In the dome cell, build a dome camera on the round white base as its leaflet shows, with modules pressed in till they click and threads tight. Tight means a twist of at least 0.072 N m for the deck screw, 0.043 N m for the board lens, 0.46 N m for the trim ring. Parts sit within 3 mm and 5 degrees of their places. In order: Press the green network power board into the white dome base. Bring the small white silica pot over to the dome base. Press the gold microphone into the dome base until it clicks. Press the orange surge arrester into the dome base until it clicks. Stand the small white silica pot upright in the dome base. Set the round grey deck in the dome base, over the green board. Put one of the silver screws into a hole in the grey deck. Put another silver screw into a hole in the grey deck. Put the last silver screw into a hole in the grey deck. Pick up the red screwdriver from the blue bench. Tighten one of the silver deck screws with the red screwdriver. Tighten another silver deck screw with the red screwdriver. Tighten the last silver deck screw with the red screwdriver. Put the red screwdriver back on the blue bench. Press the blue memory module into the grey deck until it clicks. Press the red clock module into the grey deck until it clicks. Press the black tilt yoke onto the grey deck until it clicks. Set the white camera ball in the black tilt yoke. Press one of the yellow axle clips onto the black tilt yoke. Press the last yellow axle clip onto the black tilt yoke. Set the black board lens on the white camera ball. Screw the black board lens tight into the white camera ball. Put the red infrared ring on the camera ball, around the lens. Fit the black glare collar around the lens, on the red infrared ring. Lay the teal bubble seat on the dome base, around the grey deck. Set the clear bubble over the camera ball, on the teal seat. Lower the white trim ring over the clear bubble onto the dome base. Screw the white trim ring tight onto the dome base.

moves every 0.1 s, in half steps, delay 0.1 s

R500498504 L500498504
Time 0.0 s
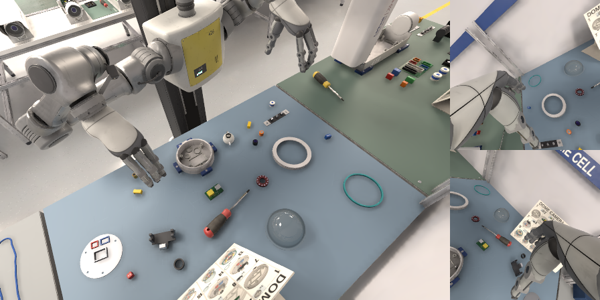C555 R446609320500600500576500435103t509490633i525612635m507613635r489613631e364616358 L539591392500600500424500565104t509510633i525388635m507387635r489387631e571554478

R500494504 L500496504
R500486502e500488500 L500488504e500490496
R498474502e500476500 L500476504e500478496
R498464504e500466500 L498464504e500466496
R500456506e500458500 L498456504e498460496
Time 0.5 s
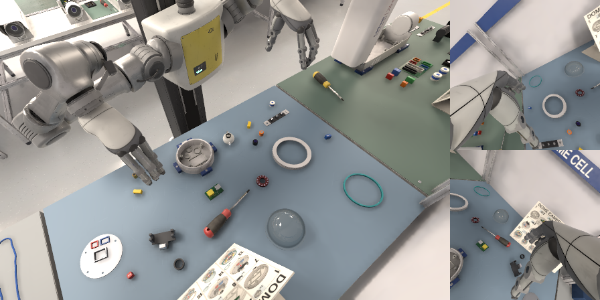C555 R446605320500600500576500435103t509490633i525612635m507613635r489613631e365614358 L539588392500600500424500565104t509510633i525388635m507387635r489387631e571552478

R500446504e502448500 L500446504e496454496
R500444502e502446498 L500444504e496454498
R500450504e502452500 L500450504e498458496
R500456504e500458500 L500456502e500460496
R500456504e500458500 L500456502e500458496
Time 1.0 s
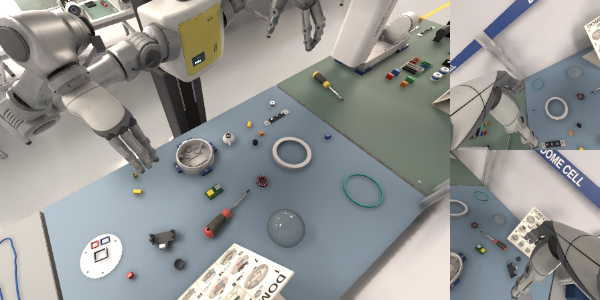C555 R446592320500600500576500435103t509490633i525612635m507613635r489613631e365601357 L539575392500600500424500565104t509510633i525388635m507387635r489387631e571540478

R500454504e500456500 L500456504e500458496
R498452504e500454500 L500454504e500458496
R498452504e500454500 L500454504e498458496
R500454504e500456500 L500454504e498458496
R500454504e500456500 L498454504e498458496
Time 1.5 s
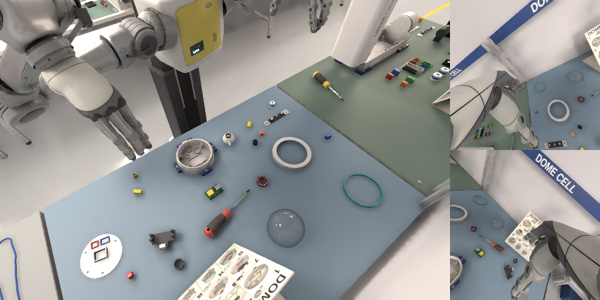C555 R446580320500600500576500435103t509490633i525612635m507613635r489613631e365590357 L539563392500600500424500565104t509510633i525388635m507387635r489387631e571529478

R500454502e500456500 L500456504e500458496
R500454504e500454500 L500454504e500458496
R500456504e500458500 L500456504e500458496
R500456504e500456500 L498456504e498458496
R500456504e500456500 L498456504e498460496
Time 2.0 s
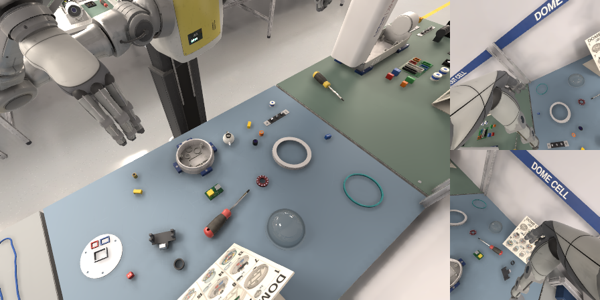C555 R446569320500600500576500435103t509490633i525612635m507613635r489613631e365578357 L539552392500600500424500565104t509510633i525388635m507387635r489387631e571517478

R498456504e500458500 L500458504e500462496
R498460504e500462500 L500462504e502462496
R500468504e498466500 L500468504e504464496
R500480504 L500480504e502476496
R500490504 L500492504
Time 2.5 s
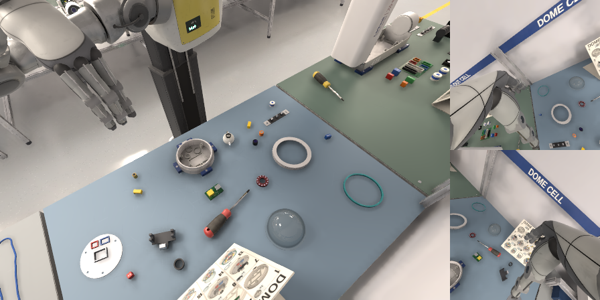C555 R446560320500600500576500436103t509490633i525612635m507613635r489613631e365568358 L539542392500600500424500565104t509510633i525388635m507387635r489387631e571506478

hold
hold
L500496504
hold
B499499499
B496493496
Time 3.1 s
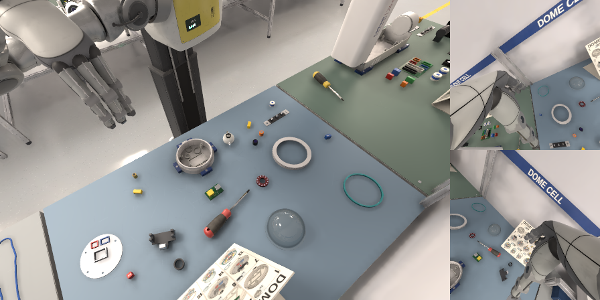C555 R446559320500600500576500435103t509490633i525612635m507613635r489613631e364567358 L539542392500600500424500565104t509510633i525388635m507387635r489387631e571505478

B490484489
B483473481
B476463474
B471454469
B467449465
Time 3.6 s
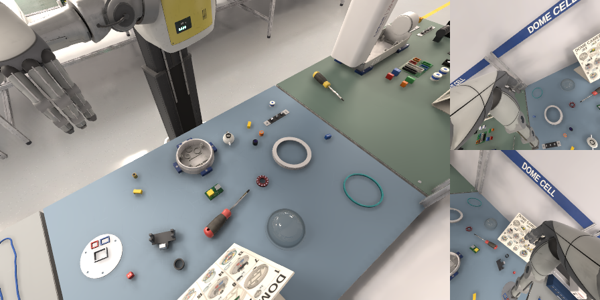C555 R427559318499600500573501432103t509490633i525612635m507613635r489613631e346568359 L523542384499600500427500569104t509510633i525388635m507387635r489387631e558505468

B465446462
B465445461
B466447463
B469451466
B473457470
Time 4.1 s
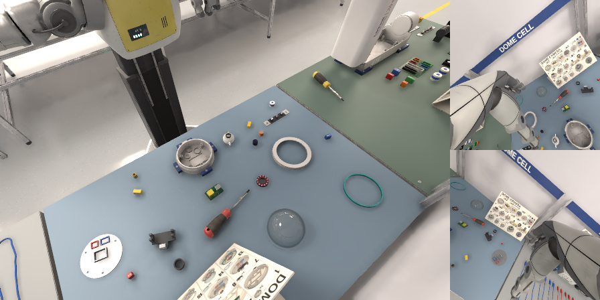C555 R370559313500600500563500422103t509490633i525612635m507613635r489613631e298567365 L475542366500600500437500578104t509510633i525388635m507387635r489387631e523505445

B478466476
B485476483
B492487491
hold
hold
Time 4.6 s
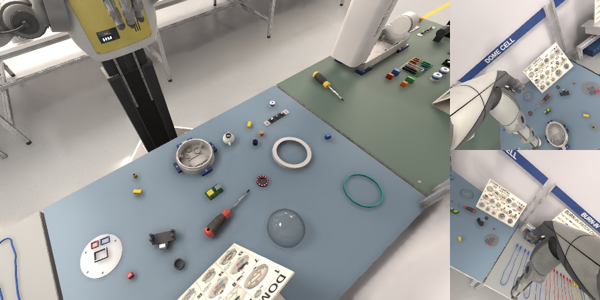C555 R339559315500600500557500418103t509490633i525612635m507613635r489613631e271566372 L446542360501600500443500582104t509510633i525388635m507387635r489387631e502505435

hold
hold
hold
hold
hold
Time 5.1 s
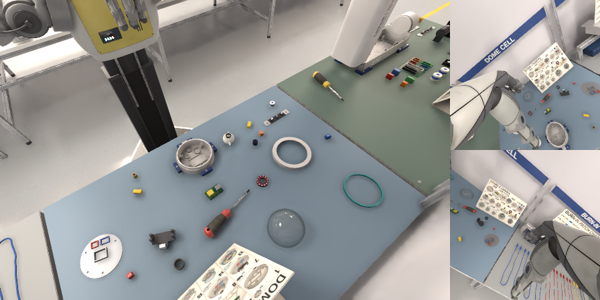C555 R340559315500600500557500418103t509490633i525612635m507613635r489613631e270567372 L447542360500600500443500582104t509510633i525388635m507387635r489387631e501505434

R506496504
hold
hold
hold
R500500502498498500500
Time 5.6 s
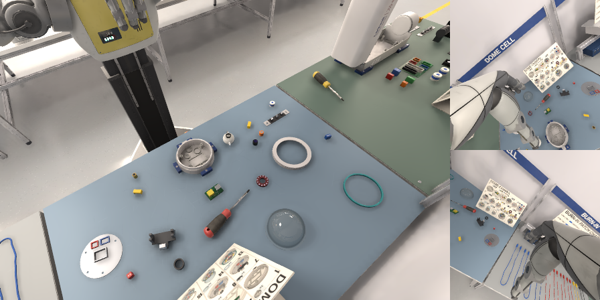C555 R340559315500600500557500418103t509490633i525612635m507613635r489613631e270567372 L448542360500600500443500582104t509510633i525388635m507387635r489387631e501505434

R506500498496496502500
R512500494492492504500
R518500490486486506500
R524504484480480508500
R530506480476476510500e506508490
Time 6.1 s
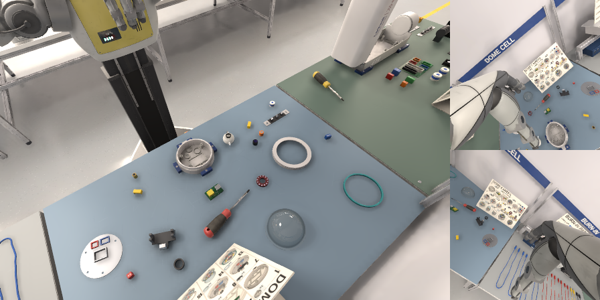C555 R342560312497600493563496423103t509490633i525612635m507613635r489613631e271566371 L448542360500600500443500582104t509510633i525388635m507387635r489387631e501505434

R536506476472472512500e510508486
R542506472466468516500e510506486
R548506470460462520500e510506486
R556502472454456522500e510508486
R566500474450452524500e512508484
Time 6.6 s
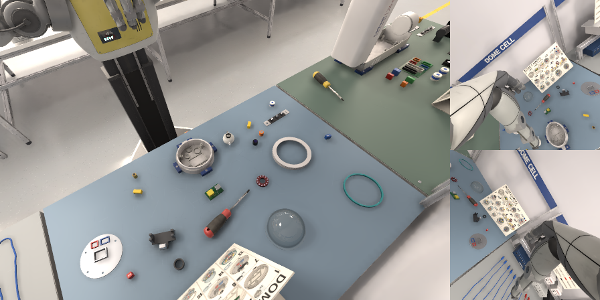C555 R351562303489593466582489443103t509490633i525612635m507613635r489613631e273567368 L448542359500600500443500582104t509510633i525388635m507387635r489387631e501505434

R574498478444448528500e514508482
R584496484436442532500e514508482
R594492494430438534500e514508482
R604490508424434536500e516510480
R612494522422432538500e518508478
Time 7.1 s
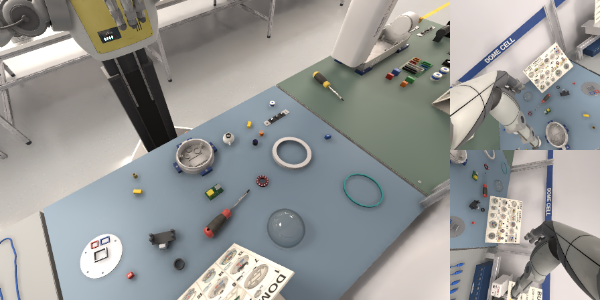C555 R372560295495560420600499493103t509490633i525612635m506613635r489613631e277567364 L448542360500600500443500582104t509510633i525388635m507387635r489387631e501505434

R610508534424432540500e518500482
R594538538436440540500e510494488
R570568534452450542500e508484492
R548592530464458542500e506476496
R532606530468460542500e500466502
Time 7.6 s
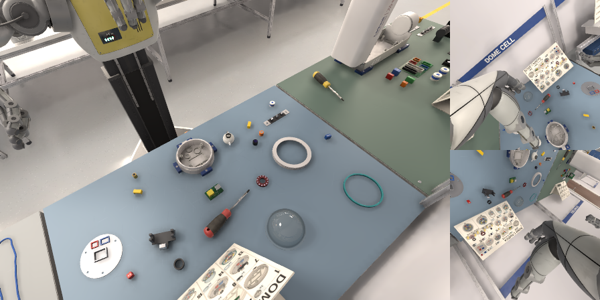C555 R398565301532511406583544534103t509490633i525612635m506613635r489613631e280565360 L448542360500600500443500582104t509510633i525388635m507387635r489387631e501505434

R518610532470460542500e502462504
R512592532468460536500e502464504
R514544520460464524500e502466502
R522494508454472508500e504476496
R528462506454476500500e508484492
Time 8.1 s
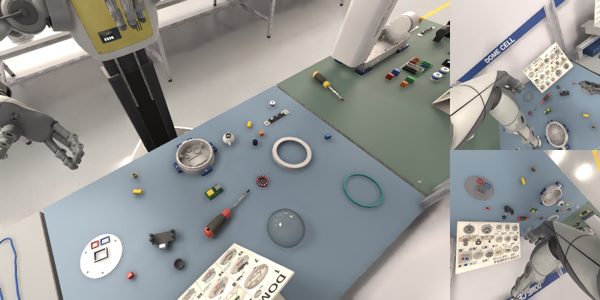C555 R406587308561498420551578536103t509490633i525612635m506613635r489613631e281557361 L448542360500600500443500582104t509510633i525388635m507387635r489387631e501505434

R530458514456474498500e508492492
R528468524456474502500e506496492
R526486532456472506500e510498490
R524502536458470510500e508496490
R520520540460468516500e510496490
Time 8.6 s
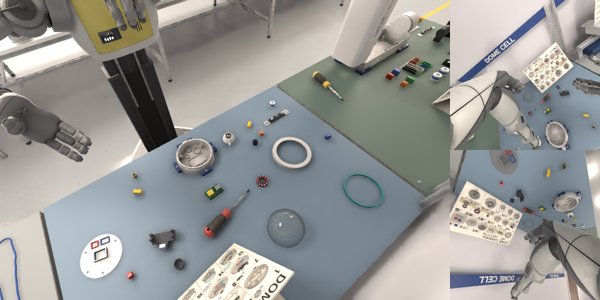C555 R414578313577470443544589512103t509490633i525612635m506613635r489613631e283554359 L448542360500600500443500582104t509510633i525388635m507387635r489387631e501505434

R520532550456464522500e512496488
R526544568448454530500
R532558590436442538500
R534572606426430544500
R524582606418424548500
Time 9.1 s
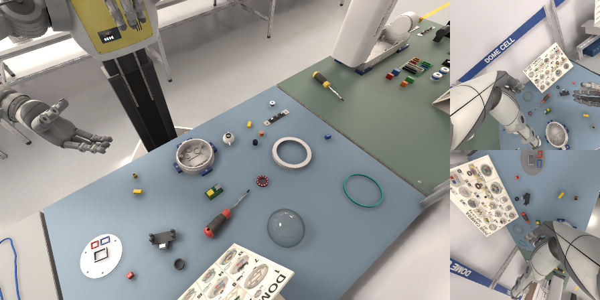C555 R421589330596475490523596482103t509490633i525612635m506613635r489613631e286553356 L448542360500600500443500582104t509510633i525388635m507387635r489387631e501505434

R510590592416424548500
R494596570416426548500e538500468
R480596546418430548500e540494470
R470588520422436546500e544486472
R466580498426442546500e538488474
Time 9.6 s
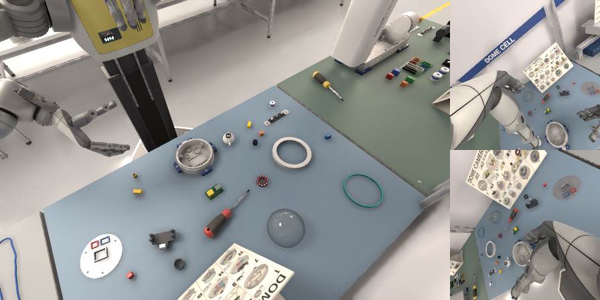C555 R419619353575540553519564425103t509490633i525612635m506613635r489613631e297552347 L448542360500600500443500582104t509510633i525388635m507387635r489387631e501505434

R464568478430448544500e538486476
R464556464436454540500e536486480
R466540454440458538500e534482482
R470530450444464534500e534482484
R474518446450470530500
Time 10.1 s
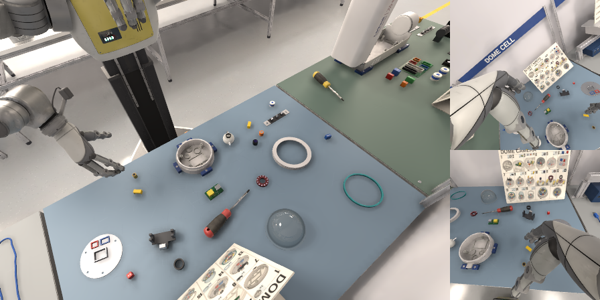C555 R409636345534585540538527411103t509490633i525612635m506613635r489613631e304549343 L448542360500600500443500582104t509510633i525388635m507387635r489387631e501505434

R480510450456474528500
R484502454462480524500e522488490
R488498460468484520500e524486490
R490496470476488516500
R494496480482492512500
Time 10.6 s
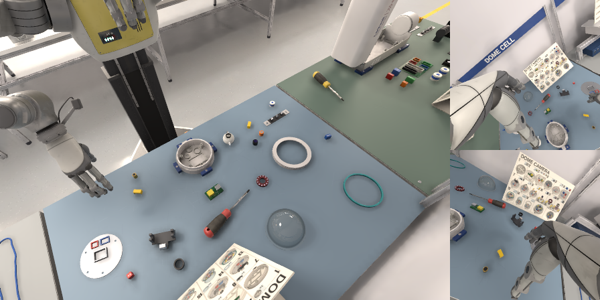C555 R402639330506599509554504416103t509490633i525612635m506613635r489613631e309545341 L448542360500600500443500582104t509510633i525388635m507387635r489387631e501505434

R496496490488494506500
R498496498
R500496502
hold
hold
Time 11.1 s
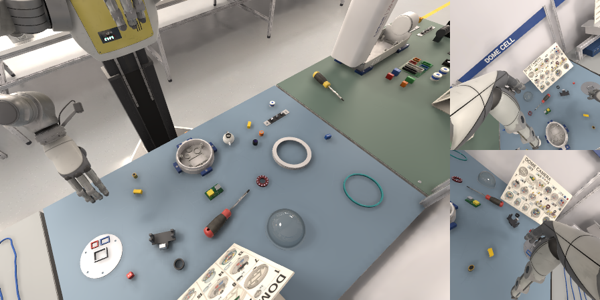C555 R400639326501600500558500418103t509490633i525612635m506613635r489613631e310544341 L448542360500600500443500582104t509510633i525388635m507387635r489387631e501505434

hold
hold
hold
R500496506
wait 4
Ri498500500m499490500r500496501
Ri495500500m498463491r499475499
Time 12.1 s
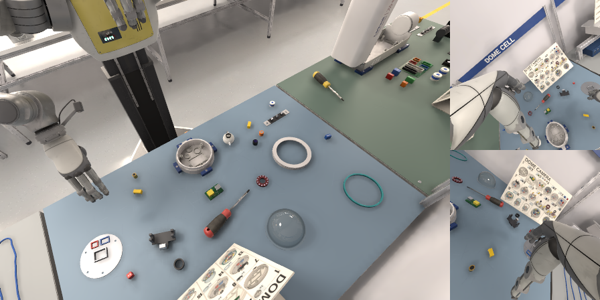C555 R401639326501600500558500418103t509490633i525612635m506613635r489613631e310544341 L448542360500600500443500582104t509510633i525388635m507387635r489387631e501505434

Ri493500500m499441467r499439478
Ri494500499m501449450r500437450
Rm501473460r502460444
Rr502489462
Rm501498493r501501487
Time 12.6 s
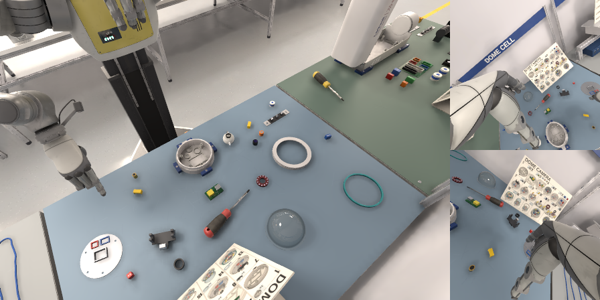C555 R401639326501600500558500418072t509490633i517608636m506548587r489543580e310544341 L448542360500600500443500582104t509510633i525388635m507387635r489387631e501505434

Rm501499495r500500496
R506500504500504502500t500504501i499500500 L502502506
R520502506500510502500t501508501i499497500m500500498 L508508510
R538506508500520500500t502510501i500494500r500500499 L520522516
R562512510498532500500t502511500i500491500 L536540526
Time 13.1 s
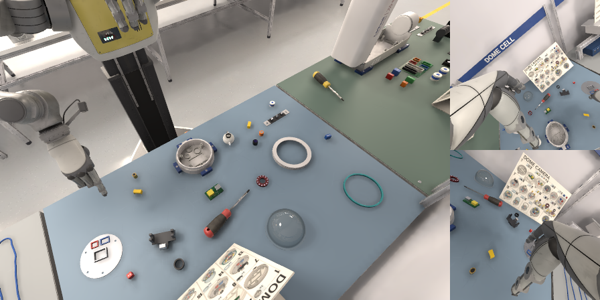C555 R403639327500600501554500416064t510496634i516605636m507547581r489543572e313545339 L448543360500600500443500582104t509510633i525388635m507387635r489387631e502505435

R580516512498542500500t501509499i500491499e620530454 L550558536
R590518514500548500500t502509500i500490500e640534460 L564574546
R592518514498550502500t500502500i500499500 L570584554
R592518514498550502500t501516500i501485500m500500498r500500498 L568586554
R590518514498550500500t500501500i500499500m500500499r500501500 L566586554
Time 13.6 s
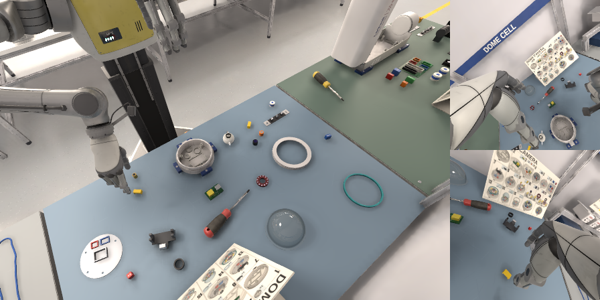C555 R424644329500600500516500401046t512508634i516594636m507547581r489543571e343553330 L463562371500600500443500582104t509510633i525388635m507387635r489387631e516514443

R590518514498550500500t500502500i500498500r500500501 L566588554
R590518514498550500500m500500501r500500501 L568588554
R592520514498550500500 L570588552
R592520514500548500500 L570588552
R590518514500548500500 L568588552
